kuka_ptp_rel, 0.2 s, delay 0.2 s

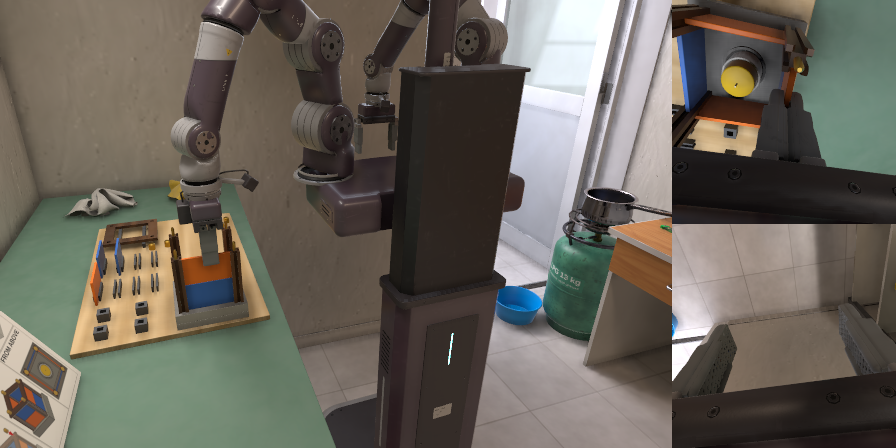R joints -24 6 23 115 0 37 24, 343 -62 213, 0 0 -100, 0 100 0, 94. L joints 114 8 32 117 0 23 -23, -58 452 149, 0 0 -100, -100 -1 0, 4. Torso joints 769. Base. Camera -858 496 563, 86 -31 -41, -34 -94 1

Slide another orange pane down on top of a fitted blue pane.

L: GRIP(16.7)
